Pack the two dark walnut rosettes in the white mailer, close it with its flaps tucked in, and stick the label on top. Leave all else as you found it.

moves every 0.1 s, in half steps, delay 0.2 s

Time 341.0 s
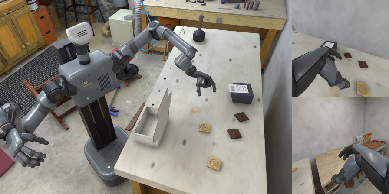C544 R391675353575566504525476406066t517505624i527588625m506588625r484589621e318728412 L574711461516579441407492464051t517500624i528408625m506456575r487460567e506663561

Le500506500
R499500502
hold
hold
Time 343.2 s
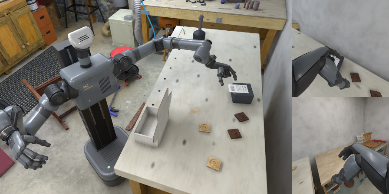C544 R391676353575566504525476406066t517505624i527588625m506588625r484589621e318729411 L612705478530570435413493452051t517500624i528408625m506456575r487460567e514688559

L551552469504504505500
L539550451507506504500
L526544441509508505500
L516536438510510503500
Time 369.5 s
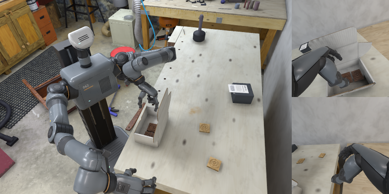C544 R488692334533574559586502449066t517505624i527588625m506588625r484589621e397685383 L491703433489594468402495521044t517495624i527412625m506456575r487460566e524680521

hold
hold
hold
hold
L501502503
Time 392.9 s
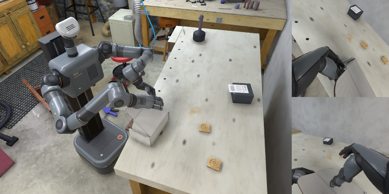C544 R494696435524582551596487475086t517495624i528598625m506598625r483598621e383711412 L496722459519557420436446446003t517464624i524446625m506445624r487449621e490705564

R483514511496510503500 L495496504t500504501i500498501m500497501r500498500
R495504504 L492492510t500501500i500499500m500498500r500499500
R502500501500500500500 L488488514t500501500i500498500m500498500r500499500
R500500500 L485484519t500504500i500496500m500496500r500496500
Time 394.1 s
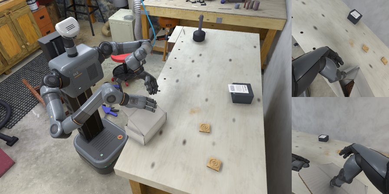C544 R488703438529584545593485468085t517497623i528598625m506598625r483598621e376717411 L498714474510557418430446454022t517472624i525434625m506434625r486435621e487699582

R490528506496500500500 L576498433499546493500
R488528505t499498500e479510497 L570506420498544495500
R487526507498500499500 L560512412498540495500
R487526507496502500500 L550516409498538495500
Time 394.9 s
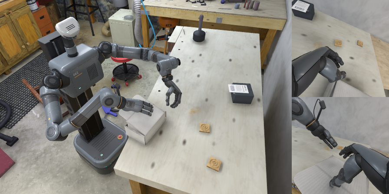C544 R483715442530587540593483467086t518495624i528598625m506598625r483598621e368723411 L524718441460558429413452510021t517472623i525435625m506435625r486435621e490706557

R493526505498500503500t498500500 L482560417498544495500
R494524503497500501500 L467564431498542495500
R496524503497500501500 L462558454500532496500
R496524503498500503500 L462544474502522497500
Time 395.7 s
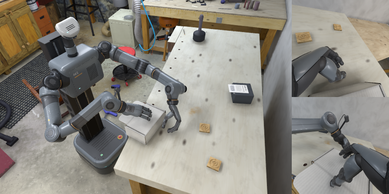C544 R481725442527589538593486467087t517495624i528598625m506598625r483598621e365727413 L514738421437561452423457547021t517472623i525435625m506435625r486435621e484712535

R495528502490500472500
R500536500490500469500t497502500
R506542497489500466500t496504501
R511538492487500465500t494506501
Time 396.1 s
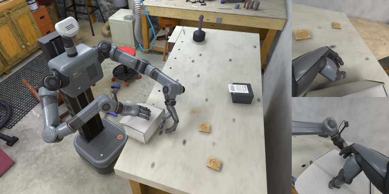C544 R480726443540586533590470469090t520491622i528598625m506598625r483598621e360731414 L512738422437561451423457547021t517472623i525435625m506435625r486435621e484712535

R512530491490500469500t493506501
R509520491493500476500t492506501
R496498500t492507501
R487474507497502496500t491506502i500503500m500503500r500503500
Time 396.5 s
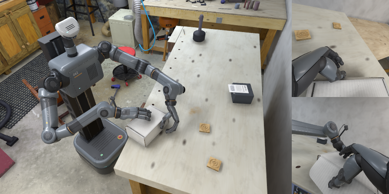C544 R481730442557577528582450472090t520491623i528598625m506598625r483598621e352740420 L513738422437561451423457547019t517470623i525435625m506435625r486435621e484712535

R493442505502502505500t492499500i501507499m500508500r499508500 Lt499502501
R495416504503500511500t496497499 Lt499503501
R497410505505500516500t499495498e545436456 Lt499503501
R497414505505500519500t503495499i500501500e549430461
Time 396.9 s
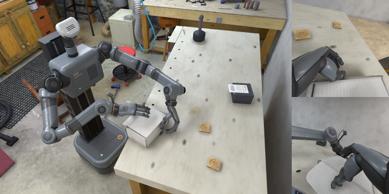C544 R480721443556578527582451471093t512494623i529603624m506603625r482603621e352739419 L513739421437560452423457547020t517471624i525435625m506435625r486435621e484712535

R494426506506500517500t505497500 Lt499501500
R492444507506500515500t505498500
R493470505 Lt500499500
R497488501
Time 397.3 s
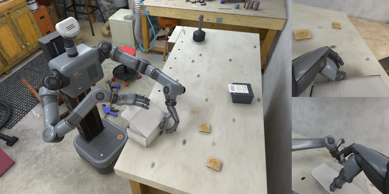C544 R478703445544584531588465469096t515488622i529605624m506606625r482606621e364724411 L513739422437561452423457547022t516473624i525435625m506435625r486435621e484712535

hold
hold
hold
hold
hold
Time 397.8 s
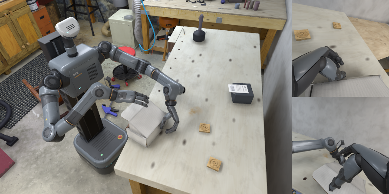C544 R477702445544584531589466469096t517488622i529605624m506606625r482606621e364723410 L513739422437561452423457547021t516472624i525435625m506435625r486435621e484712535

R499502502
hold
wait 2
R495508502501510503500 L492498493498506499500
R488516500502522505500 L486498488498510499500
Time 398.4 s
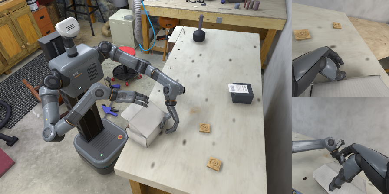C544 R477702445544584531589466469096t517488622i529605624m506606625r482606621e364723410 L513739421437561452423457547021t516472624i525435625m506435625r486435621e484712535

R485522503502530505500 L484496484500512500500
R485528503501532507500 L485496485500512500500t501500499
R487538502500528509500 L491498491
R494544499496522507500 L497500498
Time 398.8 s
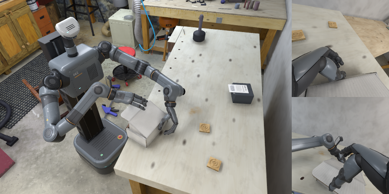C544 R475706445546585525583469453096t517488622i529605624m506606625r482606621e364725411 L510738419434560456426457553020t516471624i525435625m506435625r486435621e483712532

R508538493491512504500
R519528486486506501500
R522520485480504498500
R521518487479506497500t500503501i500498501m500498500r500497500 Lt499503501
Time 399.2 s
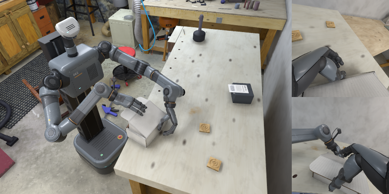C544 R475714444545588515577470443096t517486621i529605624m506606625r482606621e365727413 L509738418433560457427458554019t518470623i525435625m506435625r486435621e482711531

R522518485481506501500i499492501m500492500r501491500
R524518481486504501500t500505502i499489501m500489500r501489500e515488497 Lt498505501
R527518481490504501500t500511504i500499500m500501500r500497500 Lt498506501
R528514479494504503500t500521506i500499501m500502500 Lt498506501
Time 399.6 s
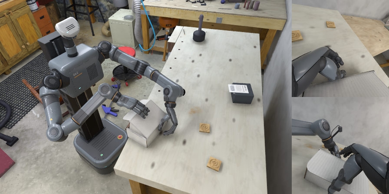C544 R480719440545589499575462445096t517481620i528597625m506599625r483598621e368726413 L509738418433560457427457554017t518468623i525435625m506435625r486435621e482711530

R528512479t500530507i500494503m500500501 Lt498506501
R527510481501500503500t500529505i499490503m500496501 Lt498506501
R518504485503500504500t501527503i499489502m500491500
R509502489503500506500t501517501i499487501r500496500
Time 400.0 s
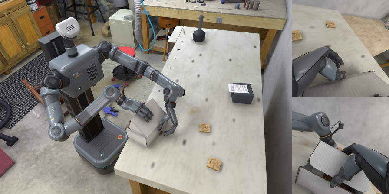C544 R486722436543590497575462445078t516503626i528595627m506599626r483599621e371725413 L509738418433560457427457554020t517471624i525435625m506435625r486435621e482711530

R501502494508500511500i499486500m500494499r500495500
R499508497513500518500r500495500 Lt499503500
R498512499515500522500t500508499i500490499m500498500r500496500 Lt499502500
R498510499515500522500t500505499i500493499 Lt499501500
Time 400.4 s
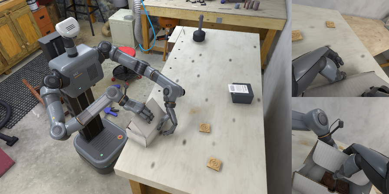C544 R486722435536593502577471443058t517515627i527586628m506592625r483595621e374723413 L509738419433560457427458554023t516474624i525435625m506435625r486435621e482711531

R496508500513500518500t500498499i501500499r500497500
R495510502511500517500t500493499i501503499m500502500r500497500 Lt500500499
R492510502510502515500t500489499i501506499m500502500r500499500 Lt500499499
R490512506510502515500m500501500
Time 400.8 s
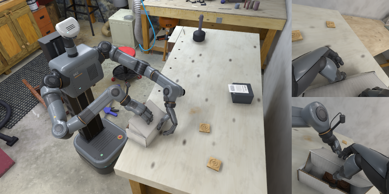C544 R486723435526596510580484442060t516513626i527586626m506592625r483593621e376721413 L509738419433560457427458554023t516474624i525435625m506435625r486435621e482711531

R491516504512500516500t501496499i500504499 Lt500499500
R494518503513500518500t501499499m500499500r500498501
R495518502513502518500t501499499i500502499 Lt501499500
R496518500512502516500t500499500i500502500
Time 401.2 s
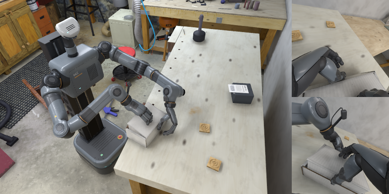C544 R484724436515597517581498441078t517500624i528592625m506597624r483597620e379719414 L509738419433560457427458554022t516473623i525435625m506435625r486435621e482712531

R497514501510502510500i500503500m500500501r500499501
R497506501t500496500i500504500m500501500 L503496499
R494488503499500497500r500498501e496492495 L511482501499502497500
R495486502497500496500 L511480501
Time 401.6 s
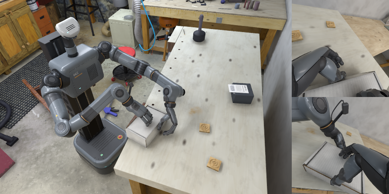C544 R483725437509597521580506441081t517498624i528595625m506596625r483599621e381719414 L509738419433560457427458554021t517472623i525435625m506435625r486435621e482711531

hold
R499498502
hold
R500504500 L498504499 B500500500
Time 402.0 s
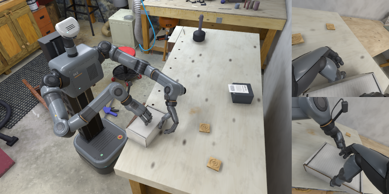C544 R482723437511597520581504441084t517496624i528597625m506597624r483597621e380718414 L511735419433561457427459555021t517472623i525435625m506435625r486435621e483710530

R503516499503500504500 L494512499
R504522497503500506500 L489518499501500503500
R503514499503502504500 L494514499
R500506500502502501500r500501500 L503500499
R497484501497500494500 L515478502499498497500
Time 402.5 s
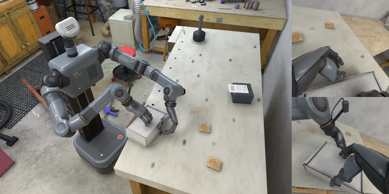C544 R483725437509597521580506441084t517496624i528597625m506597624r483596621e381718414 L509737419433561457427458555021t517472623i525435625m506435625r486435621e482711530

R495460502493498487500 L523458508497498494500
R494442503493498480500 L526442519491500488500
R496438503496500475500 L527432529486500481500
R502444497501500473500 L528430532483500477500
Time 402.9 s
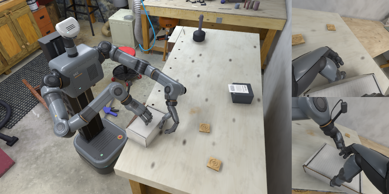C544 R483720437515597517581498441084t517496624i528597625m506597624r483597621e379717413 L513732419435562456426461555021t517472623i525435625m506435625r486435621e484708533

R507454492503498474500 L526438531483500477500
R505464491503498479500 L521450523487502482500
R502476497503498486500 L515464515491502488500
R501488498 L507480508494500494500
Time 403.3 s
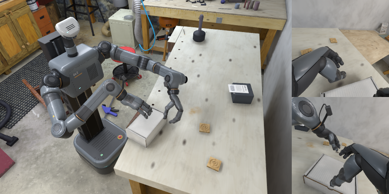C544 R484708436534593517579482441084t517496624i528597625m506597624r483597621e376719412 L519718426446566448421481558021t517472623i525435625m506435625r486435621e487707542

hold
hold
hold
B502500498
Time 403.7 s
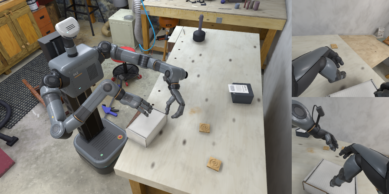C544 R484706436537591519579480442084t517496624i528597625m506597624r483597621e376719412 L521714427448566446420486559021t517472623i525435625m506435625r486435621e488707543

L498500499 B511500486
B525499469
R501504489500500500500 L501506489 B538499454
L503510483 B545498449
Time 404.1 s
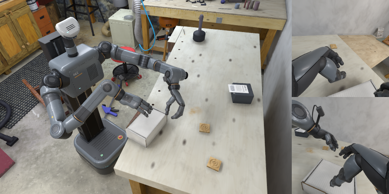C544 R483705433538591518578479440084t517496624i528597625m506597624r483597621e375719411 L520713424447566446422486561021t517472623i525435625m506435625r486435621e489707540

B545498448
B539499453
B527500469
L497494510 B513500485
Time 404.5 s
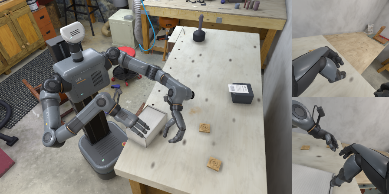C544 R480706401540591511567480428084t517496624i528597625m506597624r483597621e368719399 L514715386439566456433486573021t517472623i525435625m506435625r486435621e502707507

R501494510 L500494512
hold
R499496506
hold
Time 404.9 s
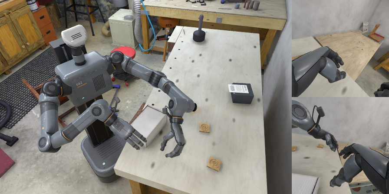C544 R477706390541591509563480425084t517496624i528597625m506597624r483597621e366719394 L511715373437566460437486576021t517472623i525435625m506435625r486435621e507707494

hold
hold
hold
hold
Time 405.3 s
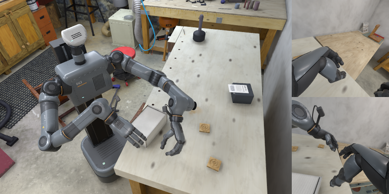C544 R477706390541591509562479425084t517496624i528597625m506597624r483597621e366719394 L510714374437566460437486576021t517472623i525435625m506435625r486435621e506707494

L500500500
hold
L500500500t500502501i501496501m500502498
Lt499513503i501484503m500513489r500506497
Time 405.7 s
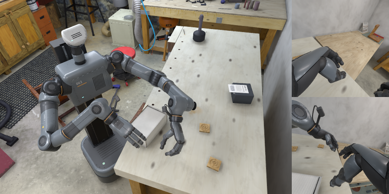C544 R477706391541591509562479424084t517496624i528597625m506597624r483597621e366719394 L510714374437566460437486577021t517472623i525435625m506435625r486435621e506707494

Lt500525502i503470502m500521472r501520480
Lt500535498i503468498m500517463r501526460
Lt501529496i503476496m500508467r501517452
Lm500502480
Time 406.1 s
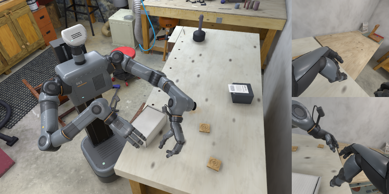C544 R477706391541591509562479424084t517496624i528597625m506597624r483597621e366719394 L510714374436566460437486577040t516489626i527412628m506452606r487449610e506707494

Lt500508498m500502491r500500487
Lm500501494r500499495
Lm500500496
Lm500499497
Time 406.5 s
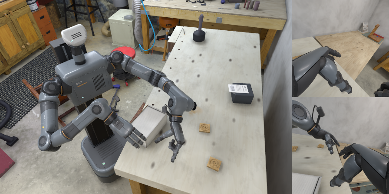C544 R477706391541591509562479424084t517496624i528597625m506597624r483597621e366719394 L510714374437566460437486577070t517512622i529395624m506457579r487460569e506707494

L501500503500498500500t500498500i499506501
R491498500502490492500 L517502523499484506500t500493502i499512501
R483498497506476485500 L536506550499468513500t500487502i499515501
R476498498507466479500 L550508571499456518500t500486501i499512500
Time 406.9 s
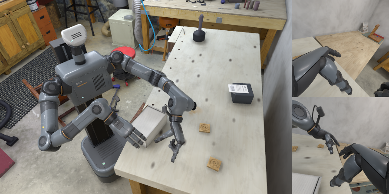C544 R477706391542590510563479425084t517496624i528597625m506597624r483597621e364720394 L510714374437566459436486575069t517513622i529399625m506456575r487460567e508708497

R474496497509462475500 L556510581498450524500i499512500
R472496496509460475500 L558512585496448528500i499511500
R473496494508458477500 L559512588495448529500t500496499i499512500
R476498494506466481500 L559514588495450529500t500491500i499512500e501502592
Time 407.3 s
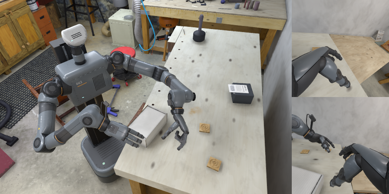C544 R472705390551582527576472442084t517496624i528597625m506597624r483597621e353727397 L522716389445556437417475550045t517497624i527415625m506456575r487460567e513710518

R482498495506476485500 L559514588492450530500t500488500i499512500
R492498498503486490500 L557514587492450530500t500490500i500506500
R497498501 L557514587491452532500t500491500i500505500
L555514586490452531500t500491500i500502500
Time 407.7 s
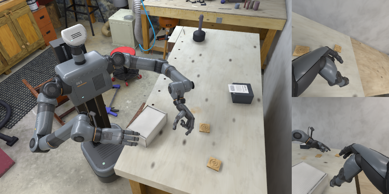C544 R467704390553573542583463459084t517496624i528597625m506597624r483597621e348729399 L536719408463542417411457517028t517488624i526430625m506456575r487460567e513709539

L554514585490450531500t500490500
L553512582488450530500t500497499i500506498
L553514582488452530500t500499500i500501500e482484554
L554514580486452529500t500499500i500501500e482488545
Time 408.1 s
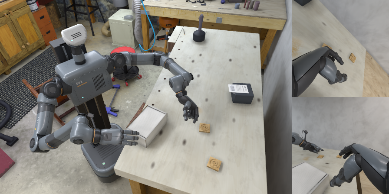C544 R467704390553573543583462460084t517496624i528597625m506597624r483597621e348729399 L549721426489529405423437490017t517477624i525433625m506456575r487460567e509704554

L552514579486450529500t500491499i499505499m500500498r500500499
R500500500 L551512576486450529500t500498500i500498500m500500501r500501500
L551512574484450528500t499499500m500500501r500500501
L550512571484450525500m500500501r500500501
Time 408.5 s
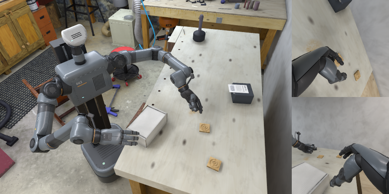C544 R467704390553573543584462460084t517496624i528597625m506597624r483597621e348729399 L562724444519520404446420473010t517473623i525437624m506456574r487460566e505701564

L550512571482450524500t500501500
L549510568482448524500
L549510564482448524500
L547510560480448523500
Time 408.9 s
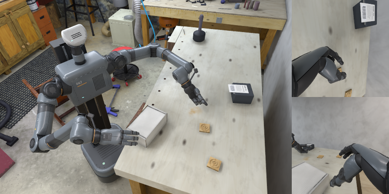C544 R467704390553573543583462460084t517496624i528597625m506597624r483597621e348729399 L575726460551515415475408469014t517474623i525433625m506456575r487460567e503700568

L546510557479448521500
L545510555479448521500
L545508550479448521500
L544506545478450520500
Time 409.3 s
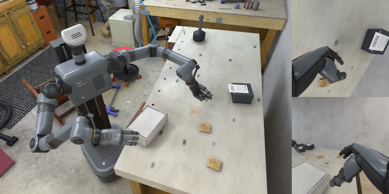C544 R467704390553573543583462460084t517496624i528597625m506597624r483597621e348729399 L585728472574515435499403476014t517475623i525433625m506456575r487460567e503701568

L543506542477450517500
L540506538475448516500
L541504534475448516500
L539504529475448516500e517518461
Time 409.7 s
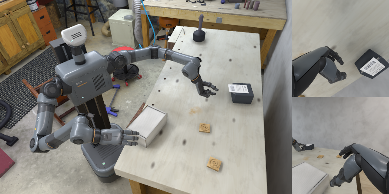C544 R467704390553573542583462460084t517496624i528597625m506597624r483597621e348729399 L597730485593520469521402500014t517475623i525433625m506456575r487460567e505704563

L537504520474450513500e516518459
L533504514473450512500e514516458
L531500510471450511500
L525500505475458509500
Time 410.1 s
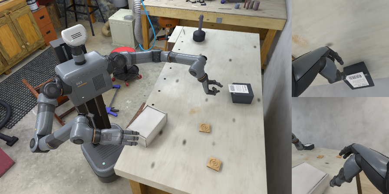C544 R467704390553573542583462460084t517496624i528597625m506597624r483597621e348729399 L605731491596528501527408529014t517475623i525433625m506456575r487460567e509707554

L518498501481468505500
L510500499489482503500
L504498500
hold
